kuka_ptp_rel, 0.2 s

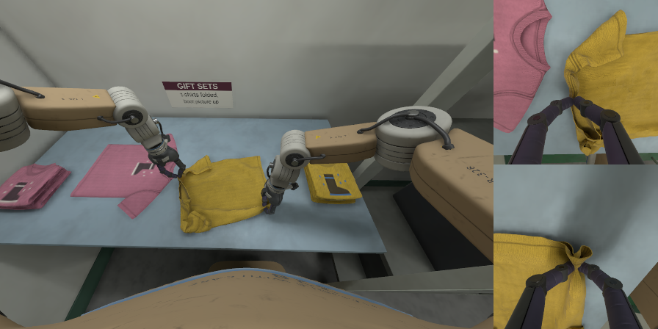R joints 81 7 -112 85 -58 -4 -26, 352 -70 25, -3 14 -99, -97 -24 0, 1, tips 0 -9 146, 0 9 147. L joints 96 28 -121 78 -58 12 -120, 455 270 89, 1 -9 -100, 13 -99 9, 0, tips 0 4 147, 0 -11 147. Torso joints 557. Base. Head 0 52. Camera 95 1 619, 61 0 -79, 0 -100 0

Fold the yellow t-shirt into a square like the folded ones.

R: PTP_REL {A1 -0.18, A2 1.61, A3 0.17, A4 3.31, A5 -0.49, A6 -1.89, A7 2.43}
R: GRIP(0.0)
L: PTP_REL {A1 -0.43, A2 2.17, A3 0.20, A4 0.20, A5 1.97, A6 0.90, A7 -2.46}
